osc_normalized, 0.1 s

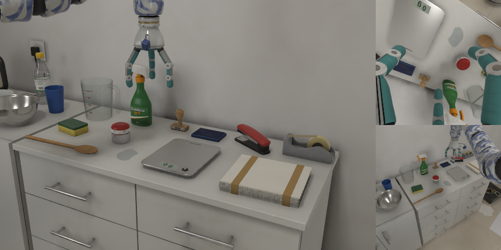R 789 -398 241, 0 0 -100, 5 100 0, 112, tips 0 -67 148, 54 31 149, -54 31 149. Camera -200 -1041 541, 83 43 -35, 47 -88 1

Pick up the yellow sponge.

[0.033, 0.139, -0.023, 0.006, 0.011, -0.009, -0.89, 0.000, 0.000, 0.000, 0.000, 0.000, 0.000, 0.000, 0.000, 0.000]
